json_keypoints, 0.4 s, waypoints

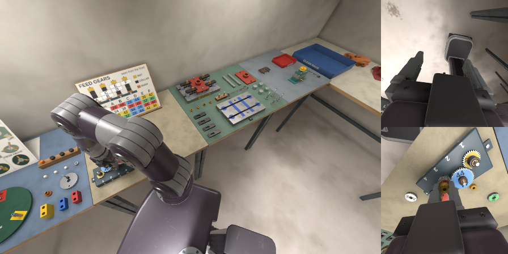R 434 -229 85, 0 0 -100, 95 30 0, 22. L 356 284 237, 0 0 -100, 0 -100 0, 94. Base. Head -72 54. Camera -37 -69 826, 18 -55 -81, -95 -30 0
{"right": {"points": [433.7, -228.5, 205.1, 413.7, -234.7, 85.2, 453.4, -222.3, 85.1]}, "left": {"points": [356.3, 283.8, 356.7, 356.1, 226.7, 236.8, 356.1, 340.7, 236.7]}, "base": [0.0, 0.0, 0.000], "head": [-1.263, 0.950]}

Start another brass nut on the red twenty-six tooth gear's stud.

{"right": {"points": [434.8, -228.5, 204.5, 426.6, -222.2, 84.5, 442.4, -234.5, 84.5]}, "left": {"points": [356.7, 283.6, 356.7, 356.5, 226.6, 236.7, 356.5, 340.6, 236.7]}, "base": [0.0, -0.2, 0.000]}
